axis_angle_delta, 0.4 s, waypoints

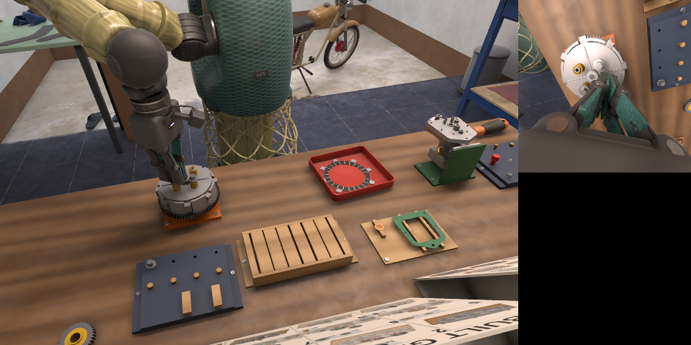R 742 -345 114, 0 1 -100, 80 -59 -1, 0. Base. Camera 1266 -307 529, -73 19 -65, 29 96 -4

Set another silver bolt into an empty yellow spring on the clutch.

position: 0.0 0.0 -0.1; rotation: -0.03 0.02 -1.00 12.0; gripper: 1.0
base: 0.0 0.0 0.0
